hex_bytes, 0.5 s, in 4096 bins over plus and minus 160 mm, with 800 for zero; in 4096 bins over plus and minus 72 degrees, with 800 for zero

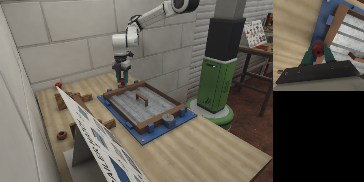R -96 419 907, 1 100 0, 89 -1 -46, 35. Base. Camera 493, -2 48 88, 100 4 0

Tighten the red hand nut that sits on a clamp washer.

8058008017F87FCE6CFFF800800800
